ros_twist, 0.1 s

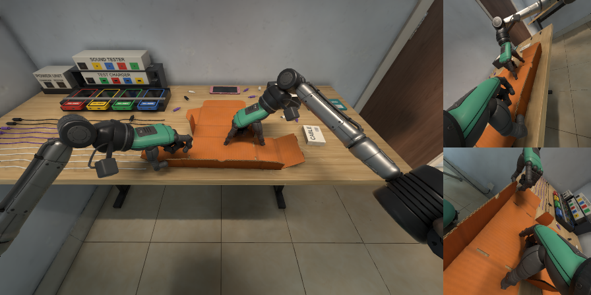R 600 -71 813, 1 -2 -100, 2 100 -2, 72, tips 15 -13 123, 15 105 124, 6 43 74, -10 40 66, -22 39 60. L 504 122 843, 15 -23 -96, -54 80 -27, 30, tips 16 -15 107, 16 -79 108, 6 -43 74, -10 -40 66, -21 -39 60. Base. Head 0 31. Camera 193 0 1197, 71 0 -71, 0 -100 0

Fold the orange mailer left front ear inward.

right_twist: {linear: {x: 0.000, y: 0.000, z: 0.000}, angular: {x: 0.00, y: 0.00, z: 0.00}}
right_gripper: {position: 0.057}
right_thumb: {thumb_x: -0.003, thumb_y: 0.017, thumb_z: 0.010}
right_index: {index_x: 0.000, index_y: 0.000, index_z: 0.000}
right_middle: {middle_x: 0.000, middle_y: 0.000, middle_z: 0.000}
right_ring: {ring_x: 0.000, ring_y: 0.000, ring_z: 0.000}
right_little: {little_x: 0.000, little_y: 0.000, little_z: 0.000}
left_twist: {linear: {x: 0.101, y: -0.014, z: 0.003}, angular: {x: 0.08, y: 0.02, z: -0.10}}
left_gripper: {position: 0.030}
left_thumb: {thumb_x: 0.000, thumb_y: 0.000, thumb_z: 0.000}
left_index: {index_x: 0.000, index_y: 0.000, index_z: 0.000}
left_middle: {middle_x: 0.000, middle_y: 0.000, middle_z: 0.000}
left_ring: {ring_x: 0.000, ring_y: 0.000, ring_z: 0.000}
left_little: {little_x: 0.000, little_y: 0.000, little_z: 0.000}
cmd_vel: {linear: {x: 0.000, y: 0.000}, angular: {z: 0.00}}
head: {pan: 0.00, tilt: 0.00}
